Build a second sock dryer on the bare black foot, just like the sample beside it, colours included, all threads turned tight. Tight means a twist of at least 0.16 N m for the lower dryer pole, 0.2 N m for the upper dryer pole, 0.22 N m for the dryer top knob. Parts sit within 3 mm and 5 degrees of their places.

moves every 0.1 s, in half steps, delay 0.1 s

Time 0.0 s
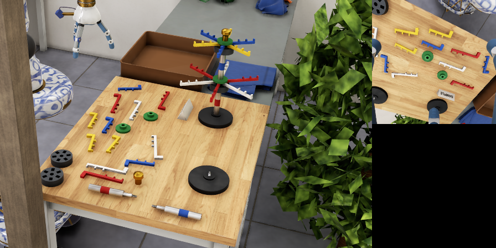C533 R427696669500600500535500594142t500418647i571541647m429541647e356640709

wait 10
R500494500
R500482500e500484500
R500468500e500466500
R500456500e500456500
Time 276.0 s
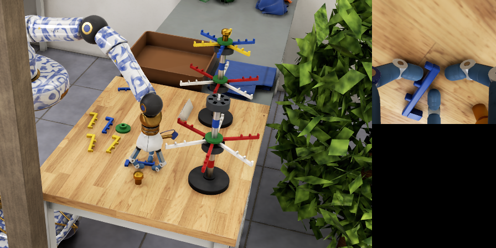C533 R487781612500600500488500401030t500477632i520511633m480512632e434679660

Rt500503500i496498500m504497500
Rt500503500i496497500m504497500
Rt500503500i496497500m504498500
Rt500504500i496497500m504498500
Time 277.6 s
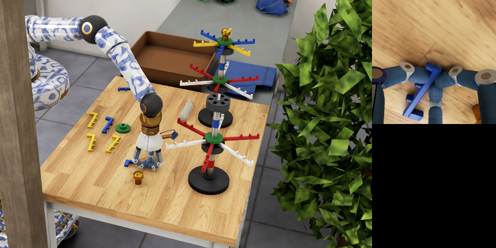C533 R487781612500600499488500401006t500484632i506506630m494506630e434679660

R500492500
R498484500
R491478502
R485476505i494489493m505490494
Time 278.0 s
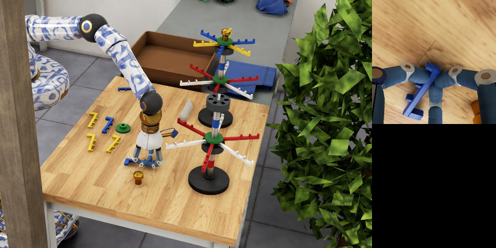C533 R487779612501600499488499401006t500484632i506506630m494506630e434677660

R480472508
R477470509
R484466507
R496456501500500498500t500514490i495489493m504489494
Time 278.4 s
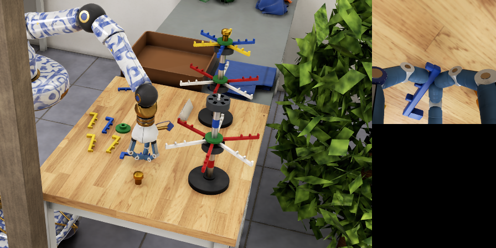C533 R483772613501600499488499401006t500484632i506506630m494506630e432670663

R502434499498504491500
R505412497494510482500t500513492i490492490m510492491
R507398496490516471500
R510390492490522463500
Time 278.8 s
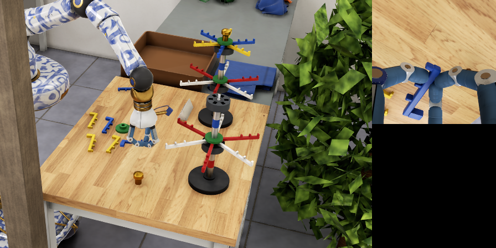C533 R484757613511599496483498402006t500484632i506506630m494506630e427658666

R512388493489526458500
R512392491490528455500
R514396491493530451500
R515400489493532449500
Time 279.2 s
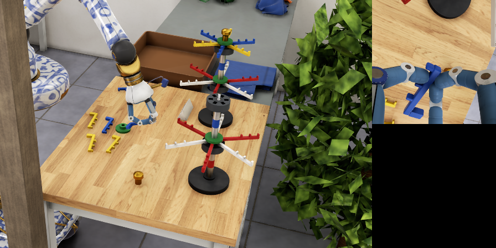C533 R487732610541590483463500407006t500485632i506506630m494506630e413639671

R517406490495534450500
R516414493497534452500
R510440494497524467500
R505468495498514481500
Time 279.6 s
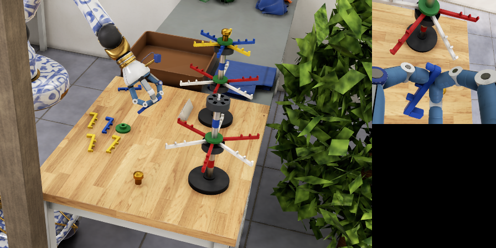C533 R491712608564570468443515419006t500485632i506506630m494506630e397627672

R507480497501510486500
R507486497501508488500
R504484499501508488500e455498436
R507474497500512484500e444502423
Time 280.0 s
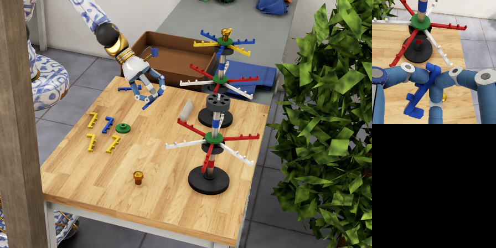C533 R493708607568563463439521423006t500485632i506506630m494506630e391625667

R509462496501516478500e454506440
R517452498501520467500e468508454
R521446497501526459500
R522442493503534449500
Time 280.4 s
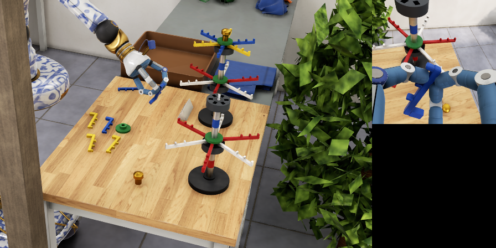C533 R494699606573549452433534433006t500485632i506506630m494506630e382626654

R526444494507540444500
R528450494507542442500
R528456492509544443500
R529464490509544443500
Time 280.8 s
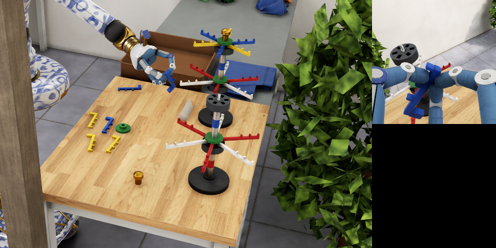C533 R499686603570523432437564457006t500485632i506506630m494507630e384630648

R531474491509546443500
R533484491511550445500
R533492491511552445500
R532502493510550447500
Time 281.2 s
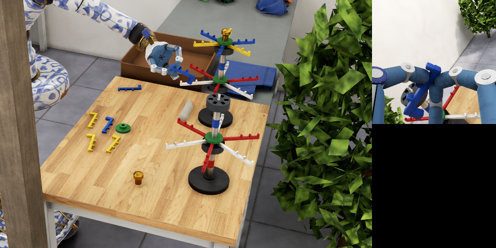C533 R505680599547505412459590483006t500485632i506506630m494507630e399641644

R532512493509550451500
R532524493508548455500
R530536495509542463500
R521546497506530475500
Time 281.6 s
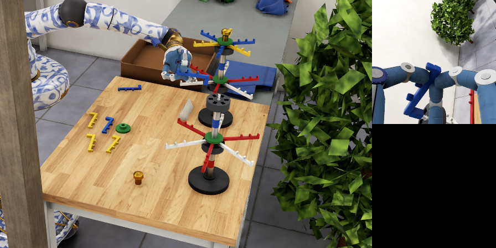C533 R510684596513503401491600501006t500485632i506506630m494507630e421660649

R513544499501518486500
R506524501499508494500
R501508502
hold
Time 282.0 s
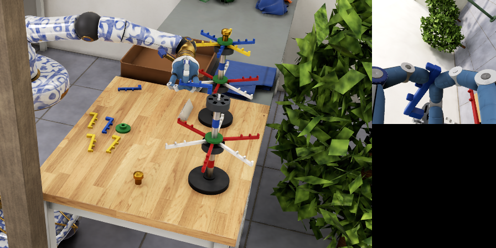C533 R511691596500504400501600504006t500485632i506506630m494507630e431674656

hold
R504506493502494499500
R508514485507490497500
R505512487
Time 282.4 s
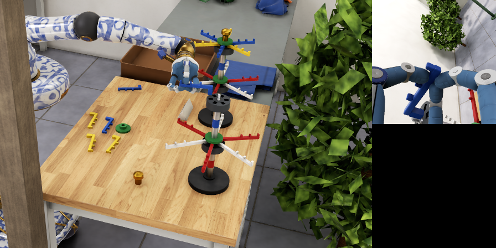C533 R512692595503505400501600505006t500485632i506506630m494507630e430674655

R503508497
R500506500
R498506500
R500508500
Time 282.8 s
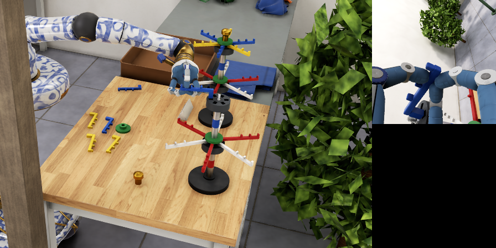C533 R513694594505507400501600507006t500485632i506506630m494507630e430674653

R500510500
R500506500
hold
Rt500512492i491490491
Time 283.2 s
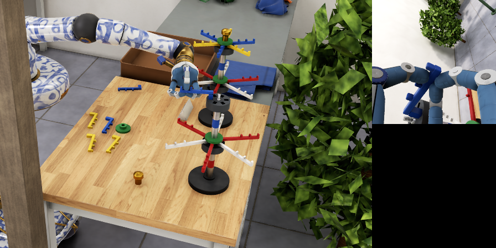C533 R513696594505507400501600507006t500485632i506506630m494506630e430675653

hold
R500500500
R500508500502500499500
R500516500
R500518500
R500516498500498502500
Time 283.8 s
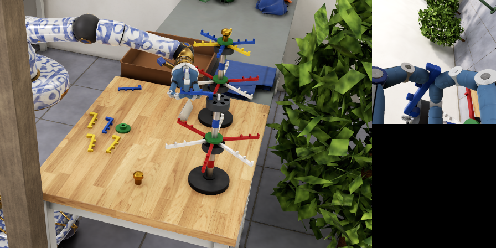C533 R513697594505508400502600508006t500485632i506506630m494506630e430675653

R502510484500482502500
R500504465500464500500e444452434
R501500451502448500500e420440418
R511502445502438499500i490491490
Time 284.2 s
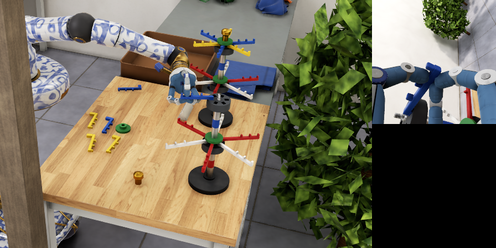C533 R514700590518507402500600507006t500485632i506506630m494506630e425671646

R519502445502432499500
R527502445504428499500
R532502450504428499500
R536502459502430499500
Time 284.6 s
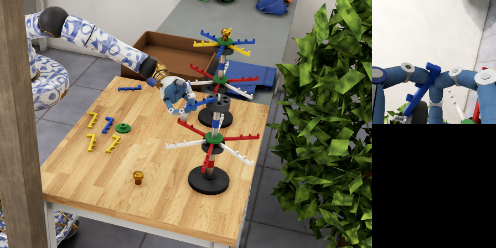C533 R519700579562507422498600507006t500485632i506506630m494506630e406662630

R536502469502438500500
R530500478502452500500
R513500489
R496502499500498500500
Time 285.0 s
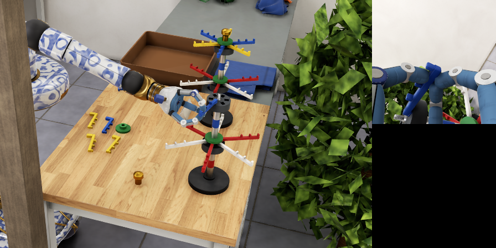C533 R527700572589509455494600507006t500485632i506506630m494506630e396670619

R493500503498506500500
hold
R500500498500500500500
hold
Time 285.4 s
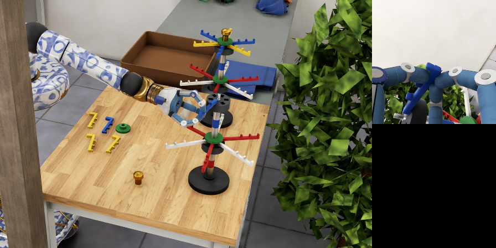C533 R526700572589508454494600507006t500485632i506506630m494506630e395670618

Rt500509494i492493493m507493493
R500500500t500503498i497498498m503498498
Rt500499500i501500500m499500500
Rt500498500i501501500m499501500
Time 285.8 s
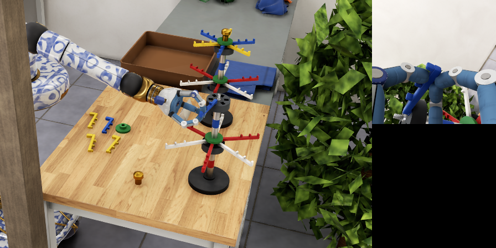C533 R526700572589508455494600507006t500484632i506506630m494506630e395670618

R500500500t500498500i502501500m498501500
Rt500498500i502501500m498501500
Rt500495499i507503500m493503500
Rt500490500i513506501m487506502
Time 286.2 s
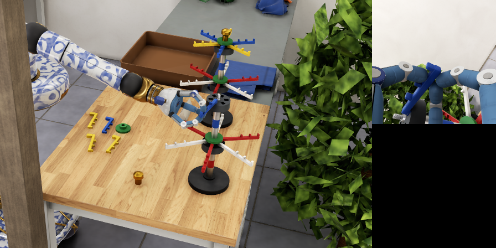C533 R526701572589508455494600507010t500482633i508508631m492508630e395671618

Rt500487501i517507502m483507502
Rt500491502
Rt500496501
hold
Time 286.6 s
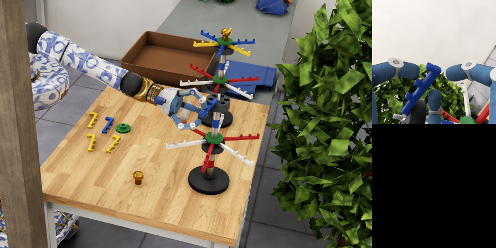C533 R526701572589508455494600507039t500470633i523514632m477514632e395671618

Rt500500499m498501500
hold
R500502500
hold
hold
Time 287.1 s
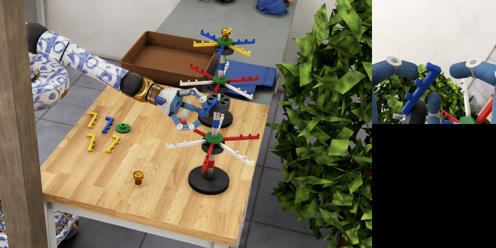C533 R526701572589508455494600507045t500469633i526515633m474516632e395671618

hold
R486498507
R472498514
R453494524
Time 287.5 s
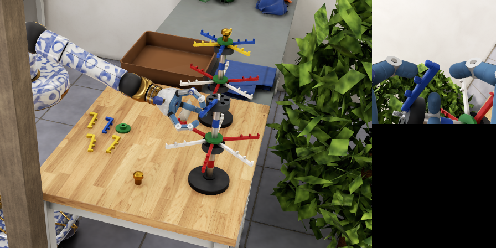C533 R524701573589508455494600507045t500469633i526515633m473516632e394670618

R439494531
R431500540503506505500
R428508545506510512500
R428526553508514518500
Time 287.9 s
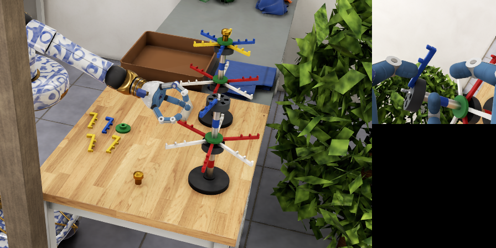C533 R511701581587511452492599508045t500469633i526515633m473516632e384661618

R425542557511518525500
R425552557511520531500
R428556555512518536500
R431558552514516538500
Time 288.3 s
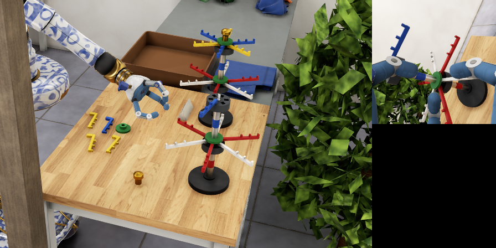C533 R495710593577530444476595517045t500469633i526515633m473516632e381646627

R435558551515512540500
R437558551517508543500
R439558550519506543500
R444556547519502543500
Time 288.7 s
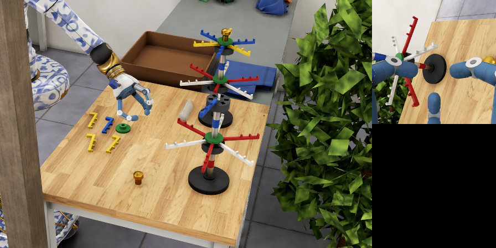C533 R481724604561556444452582530045t500469633i526515633m473516632e382635640

R449554544519500541500
R451552542522496540500
R454552541524494538500
R454554539524492538500
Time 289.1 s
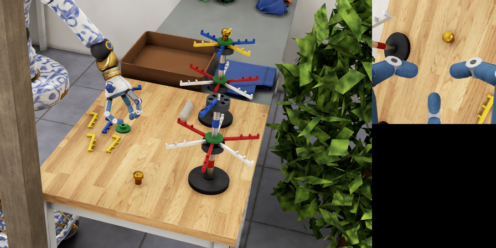C533 R470736614542578454430560539045t500469633i526515633m473516632e385631648

R456558541526490537500
R455560543528486537500e499536444
R453564543533484536500
R452570540535482535500
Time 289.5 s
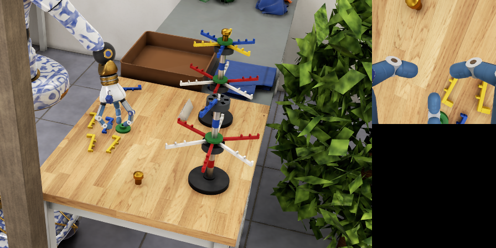C533 R459749623521594473414531540045t500469633i526515633m473516632e385635642

R456572539536482533500
R466566531529486525500
R477552521519490517500
R487530511508494508500
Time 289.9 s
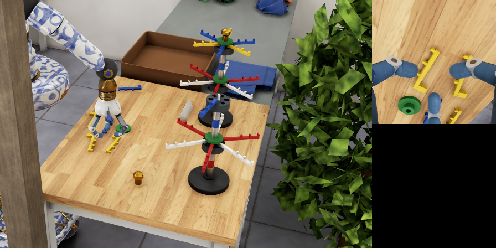C533 R450765631503600497406503534045t500469633i526515633m473516632e387648628

R497510503
hold
hold
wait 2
R505524497500504498500t500504500i496497500m504498501
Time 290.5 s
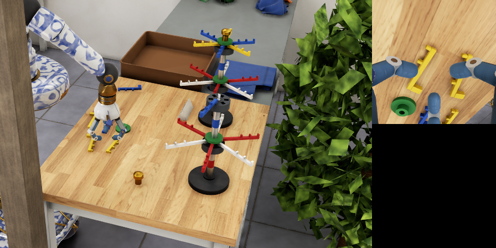C533 R449767632500600499405501532045t500469633i526515633m473516632e388651626

R510550494500506498500
R507554496m504497500
R500544500t500502499i498499499m502499499
R498530500t500506497i493496496m507496496
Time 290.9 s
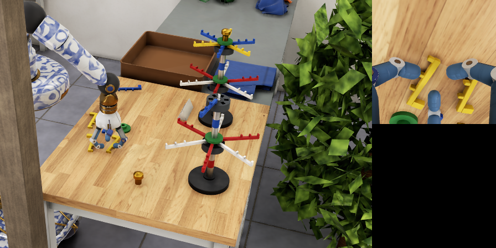C533 R450777631501600499406501535037t500473633i522513633m477513633e392656624

R500522500t500501499i498499499m502499499
Rt500504498i494497497m506496497
Rt500499502i503502502m498501502
R498500500
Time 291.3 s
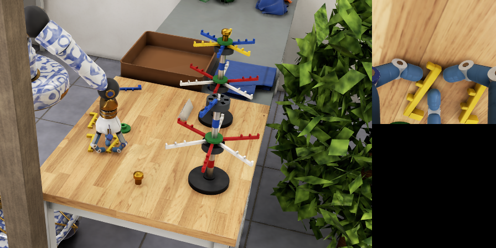C533 R450781631501600499406501535028t500476631i518510630m482511630e394659623

hold
R500500500t500502500i499499501m501499501
Rt500506500i496498500m504498500
Ri496498500
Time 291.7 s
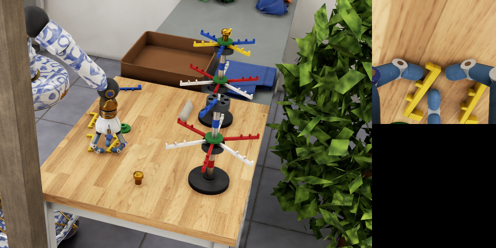C533 R450781631501600499406501535031t500477633i521512632m480512633e394659623

Ri496498500m504498500
Rt500503500i496498500m504498500
Rt500503500i496498500m504498500
Rt500504500i496498500m504497500
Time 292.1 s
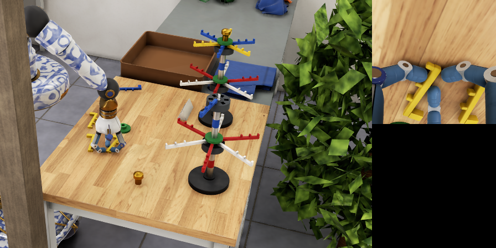C533 R450781631501600499406501535020t500482633i516509632m485509633e394659623

Rt500504500i496498500m504497500
Rt500499500i496497500m504497500
Ri496497500m499500500
Ri496497499
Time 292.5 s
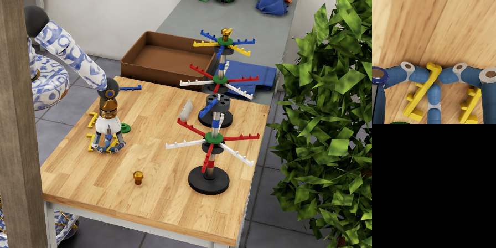C533 R450781631501600499406501535013t500483633i512507633m488507633e394659623

Ri495497499
Rt500503498i498498498m504498498
Rt500508495i493495494m510494493
Rt500512492i488492489m516491488
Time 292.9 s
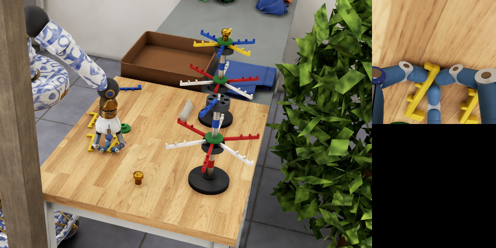C533 R450781631501600499406501535011t500483633i509506632m488507632e394659623

Rt500512492i487491488
Rt500513492i490491491m509492493
Rm511492492
Ri489491490m511492491
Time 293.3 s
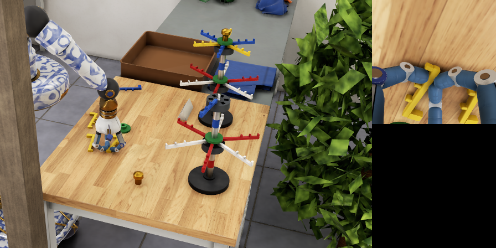C533 R450781631501600499406501535006t500484632i505506630m493506630e394659623

hold
hold
R500490500
R500480500
R500466500
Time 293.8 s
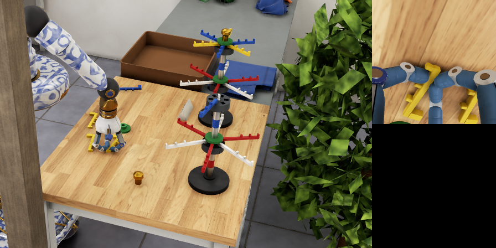C533 R450780631501600499406501535005t500484632i505506631m494506630e393659623

R502450499
R507430496496502501500
R517414490489506502500
R531404482481508502500e495450540
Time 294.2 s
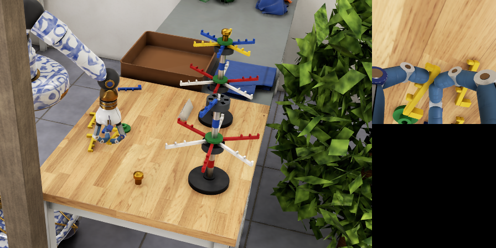C533 R451769630501600498406502535005t500484632i505506631m494506630e390652626

R540398476475510500500e505452548
R547396476471514500500e512454554
R549396472466516498500e520462556
R552402471464518496500
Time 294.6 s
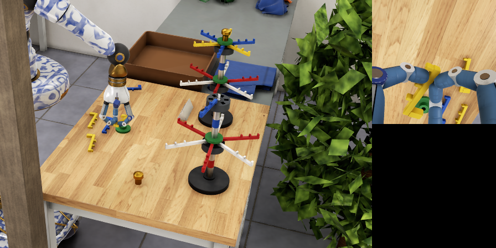C533 R459747625500598481410509542005t500484632i505506631m494506630e390641636

R554404469463518491500
R557406468460520489500
R559408468458522486500
R561414469457522482500
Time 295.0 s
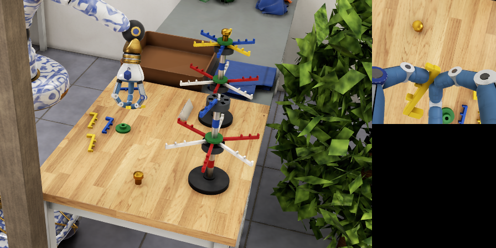C533 R470725618501589455417526550005t500484632i505506631m494506630e395636648

R561418467454522477500
R563422465453524475500
R564428463451524470500
R566436462450522466500
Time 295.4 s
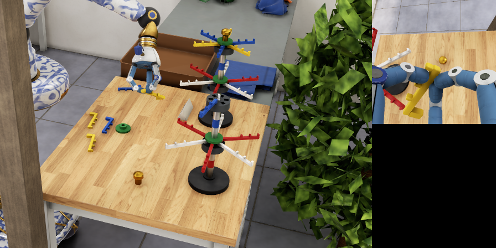C533 R483706610503570429433554551005t500484632i505506631m494506630e404637656

R566442464451522462500
R568450462450520458500
R568460462451518456500
R566474462452518452500
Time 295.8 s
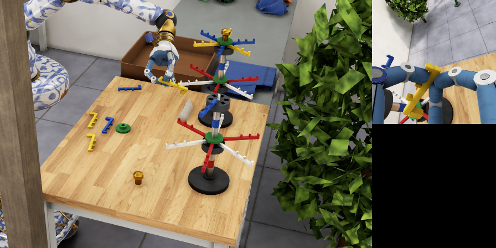C533 R497692602503541409461585536005t500484632i505506631m494506630e417646662

R564490463454516450500
R549516472463510463500
R531534482475504476500
R514526491
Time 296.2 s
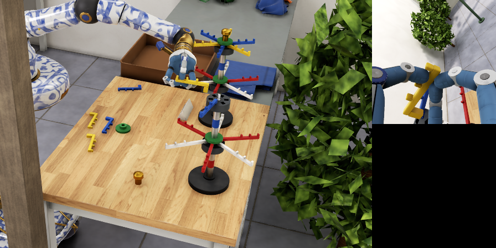C533 R510688594499511401495599511005t500484632i505506631m494506630e431665665

R505512497495500497500
hold
hold
hold
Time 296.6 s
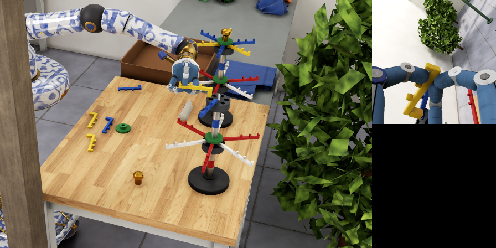C533 R512691593498505400501600505005t500484632i505506631m494506630e434671666

hold
R503504503502492499500
R507510504505484497500
R503510503
